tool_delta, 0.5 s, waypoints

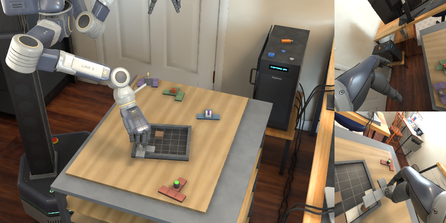R -87 1031 1138, 1 100 0, 54 0 -84, 4, tips 15 32 124, 16 56 126, 7 45 64, -10 42 57, -22 41 52. L -16 836 1749, 0 100 0, -99 0 -17, 96, tips 15 12 123, 21 -106 124, 4 -106 125, -13 -107 122, -28 -104 102. Base. Camera 1130, 0 62 79, 100 0 0

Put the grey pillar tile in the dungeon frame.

R542511500502503426496t501508498i501492497m500500500r500500500l501500501 L500500500500500500500 B500500500
